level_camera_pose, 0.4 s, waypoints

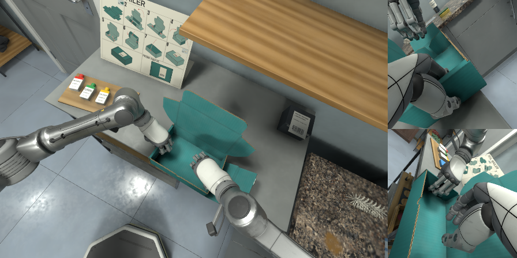R 102 615 115, 8 96 27, -64 -15 76, 26, tips 15 30 134, 25 71 135, 6 72 136, -12 72 131. L -52 708 221, 9 99 -6, -82 10 56, 4, tips 17 -43 133, 26 -63 135, 7 -63 133, -11 -62 131. Base. Camera 738, 11 91 40, 99 -12 0
R526654279508596527436485576026t500500500i500500500m500500500r500500500 L487677305509599494418510556004t500500500i500500500m500500500r500500500 B500500500

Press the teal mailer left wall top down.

R543657282518593532415498553026t500499500m500499500 L487677305509599494418511556000t492473487i497515494m500506496r500504499
